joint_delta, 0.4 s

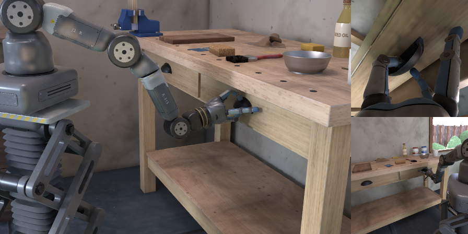R joints 62 104 50 -17 -80 8, 368 -515 779, 69 -68 25, -18 17 97, 9, tips 0 -12 109, 91 0 113, 0 10 112, -91 0 113. Torso joints 182. Camera -922 -812 1132, 89 36 -30, 38 -93 0

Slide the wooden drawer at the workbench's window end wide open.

R519430668477430476491t500506498i500500499m500486489r500500499
